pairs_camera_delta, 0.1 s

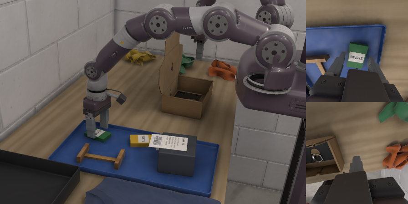R 213 -213 1677, -5 90 44, 31 -40 86, 0. L -190 94 1257, -5 90 43, 46 -36 81, 66. Base. Camera 1476, 6 -90 -44

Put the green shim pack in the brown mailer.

R: position x=+1 y=+0 z=+0 rotation rx=+0.1 ry=+0.0 rz=+0.0 | L: position x=-1 y=+12 z=+5 rotation rx=+0.1 ry=-0.2 rz=+0.3 | base forward=+0 left=+0 turn_left=+0.0
